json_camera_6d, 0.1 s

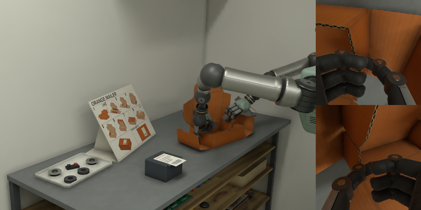R 384 81 2136, -70 70 14, -46 -28 -84, 0, tips 0 4 143, 23 11 108, 0 11 108, -23 11 108. L 214 154 1958, 2 83 55, -78 36 -52, 0, tips 0 -1 144, 23 -11 109, 0 -11 108, -23 -11 108. Base. Camera 721, 2 -96 -27
{"right": {"position": [0.384, 0.081, 2.136], "rotation": [0.550, 0.654, -0.520, -0.459, -0.284, -0.842], "gripper": 0.000, "thumb": [0.000, 0.004, 0.143], "index": [0.023, 0.011, 0.108], "middle": [0.000, 0.011, 0.108], "ring": [-0.023, 0.011, 0.108]}, "left": {"position": [0.214, 0.154, 1.958], "rotation": [0.628, 0.417, -0.657, -0.778, 0.359, -0.515], "gripper": 0.000, "thumb": [0.000, -0.001, 0.144], "index": [0.023, -0.011, 0.109], "middle": [0.000, -0.011, 0.108], "ring": [-0.023, -0.011, 0.108]}, "base": [0.000, 0.000, 0.000]}

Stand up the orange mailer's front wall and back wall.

{"right": {"position": [0.384, 0.088, 2.137], "rotation": [0.556, 0.645, -0.525, -0.463, -0.285, -0.840], "gripper": 0.000, "thumb": [0.000, -0.006, 0.147], "index": [0.023, 0.011, 0.108], "middle": [0.000, 0.011, 0.108], "ring": [-0.023, 0.011, 0.108]}, "left": {"position": [0.212, 0.161, 1.961], "rotation": [0.630, 0.395, -0.669, -0.776, 0.352, -0.523], "gripper": 0.000, "thumb": [0.000, -0.003, 0.143], "index": [0.023, -0.011, 0.115], "middle": [0.000, -0.011, 0.108], "ring": [-0.023, -0.012, 0.109]}, "base": [0.000, 0.000, 0.000]}
